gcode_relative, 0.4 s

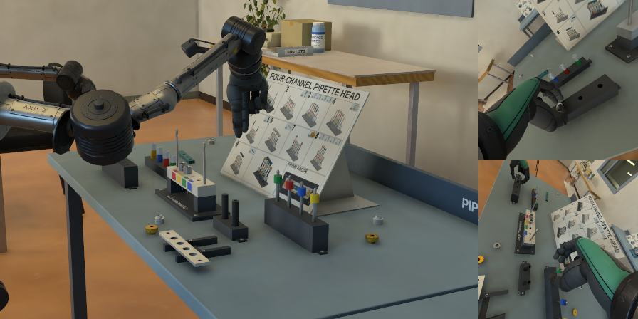R 612 -210 220, 1 1 -100, 49 87 1, 33, tips 15 23 124, 24 71 125, 6 71 125, -10 40 66, -22 39 60. L 508 323 73, 0 0 -100, -100 -1 0, 32, tips 15 -24 124, 24 -70 125, 6 -70 125, -10 -40 66, -21 -39 60. Base. Camera -50 -1624 548, 41 88 -24, 91 -42 0

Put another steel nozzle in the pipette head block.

T1 G91 G1 X0.0 Y0.0 Z0.0 A0.0 B0.0 C0.0 S33.1
T2 G91 G1 X0.0 Y0.0 Z0.0 A0.0 B0.0 C0.0 S19.9
T2 M100 (thumb) -0.9 -5.8 0.0
T2 M100 (index) -0.5 7.4 0.0
T2 M100 (middle) 0.0 7.4 0.1
